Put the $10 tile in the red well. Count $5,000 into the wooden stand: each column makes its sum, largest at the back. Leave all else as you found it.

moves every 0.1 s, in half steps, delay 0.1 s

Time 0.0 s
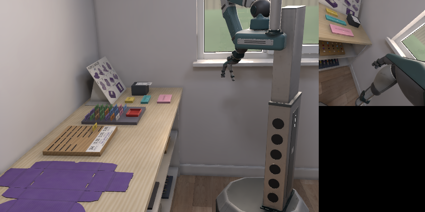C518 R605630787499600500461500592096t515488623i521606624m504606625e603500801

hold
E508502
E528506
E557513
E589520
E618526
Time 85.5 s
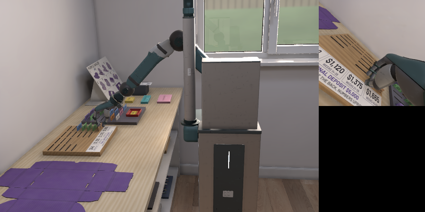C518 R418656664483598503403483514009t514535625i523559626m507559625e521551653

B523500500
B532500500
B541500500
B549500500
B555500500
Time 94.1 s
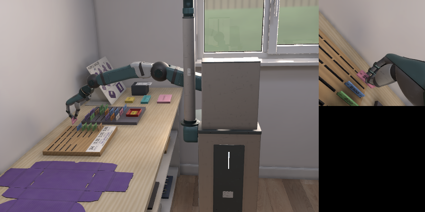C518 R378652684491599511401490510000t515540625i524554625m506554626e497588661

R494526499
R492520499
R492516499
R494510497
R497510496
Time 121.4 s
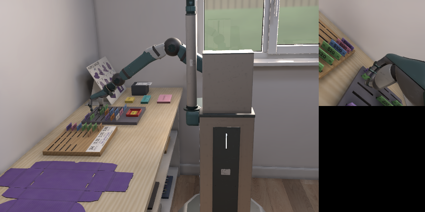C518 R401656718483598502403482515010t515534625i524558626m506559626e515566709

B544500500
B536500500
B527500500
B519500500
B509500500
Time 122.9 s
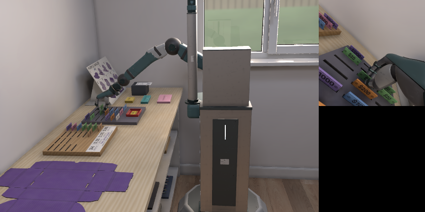C518 R405663746483598502403482515010t515534625i524558626m506559626e516569734

hold
Rt500506500i499493500m500494500
Ri499497499m500499499
Rt500505498i499496498m500498498
Rt501508497i499496498m500497498
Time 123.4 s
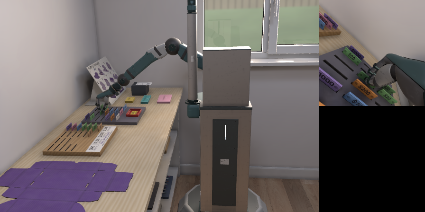C518 R405663746483598502403482515000t515538625i524553626m506554626e516569734

R502498500
R502486500t501508498i499495499m500496499
R500468502
R504444512503498496500
R511432525505496489500
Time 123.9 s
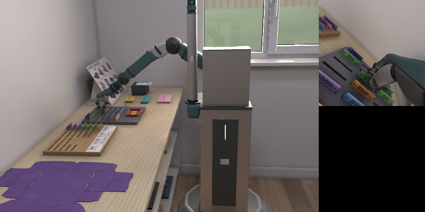C518 R405660746482598503403482515000t515539625i524553626m507554626e517567734

R523452551508498487500
R530484573511498488500
R521500552507498493500
R509500519
hold
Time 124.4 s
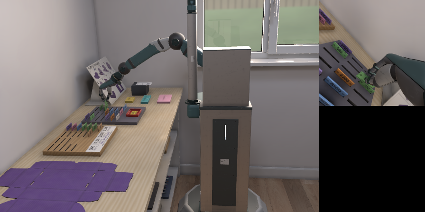C518 R410651759491599509401490512000t515539625i524552626m507554626e522563737

R500498502500500500500
hold
R500500500
B498500500
B492500500
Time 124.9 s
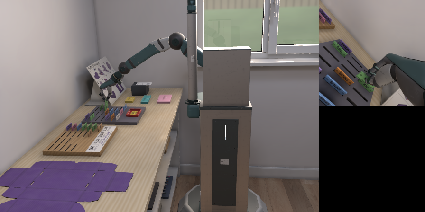C518 R411650759492599510401491511000t515539625i524552626m507554626e522563738

B483500500
B473500500
B464500500
B457500500
B450500500
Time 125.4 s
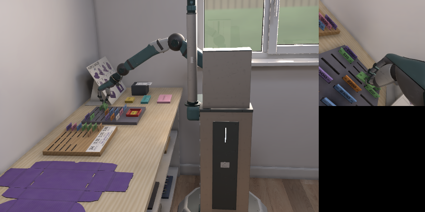C518 R409651748492599509401491511000t515539625i524552626m507554626e520563726

B444500500
B439500500
B435500500
B433500500
B432500500
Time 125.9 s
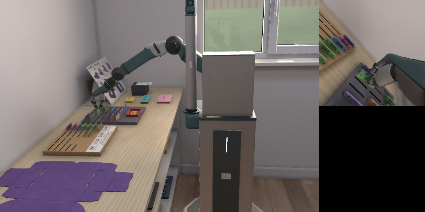C518 R405651717492599510401491511000t515539625i524552626m507554626e516563695

B432500500
B433500500
B436500500
B440500500
B445500500
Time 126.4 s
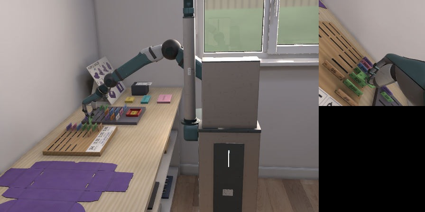C518 R400650680492599510401491511000t515539625i524552626m507554626e511563659

B452500500
B459500500
B467500500
Rt502509497 B475500500
B484500500
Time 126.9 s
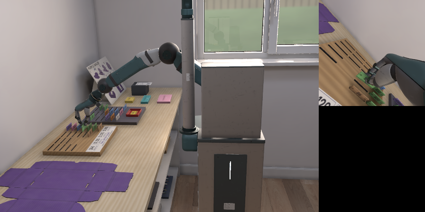C518 R397650655492599510401491511000t515539625i524552626m507554626e508563634

B493500500
hold
hold
hold
hold
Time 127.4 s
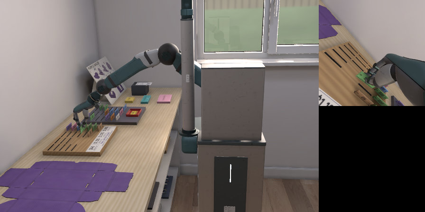C518 R396651651492599510401491512000t515539625i525553626m507554626e507563630

hold
R503504524500502500500
R508508545502506502500
R508518545500506502500
R505528536500506502500
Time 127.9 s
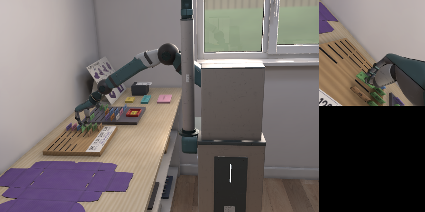C518 R397652657491599511402490514000t515539625i525553626m507554626e507563631

R499530522
R495526509
R494520501
R492516499
R494512499
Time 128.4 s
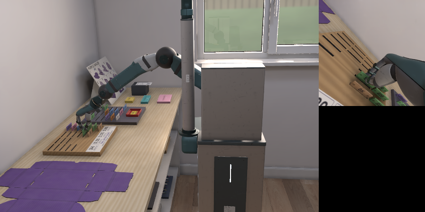C518 R396658661491599511402489516000t515539625i525553626m507554626e505567634

R499510496
R501508496
R502510498
R500508500
hold
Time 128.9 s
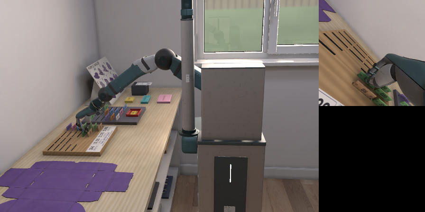C518 R396662661491599511402489516000t515539625i524553626m507554626e504569634

hold
Rt501507498i499497499m500497499
Rt500502500i500499500m500499500
Rt500499500i500501500m500501500
Rt500497500i500503500m500503500
Rt501495499i501507500m500505499
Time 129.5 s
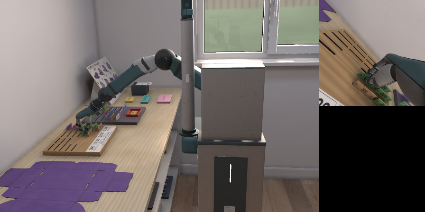C518 R396662661491599511402489516001t515538625i525553627m507554626e503569634

Rt501495499i500508499
Rt500498500i500510500
Ri499503499
R502496500t500501500i500499499
R502486500i500497499
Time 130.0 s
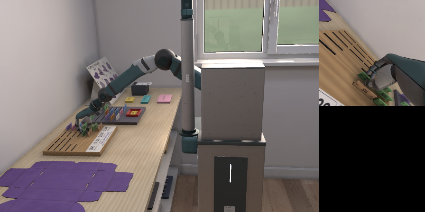C518 R395662661491599511402489516012t515533625i524561626m507559625e503569634

R504474497
R519470479498500502500
R539474458497500504500
R553484444497498505500
R560494439497498505500
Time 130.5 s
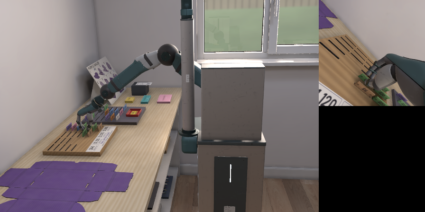C518 R400656656489599509402487516010t515534624i524559625m507559625e508562632

R560500437495498505500
R560500435494498503500
R560500435492498503500
R556500440493498505500
R535500461
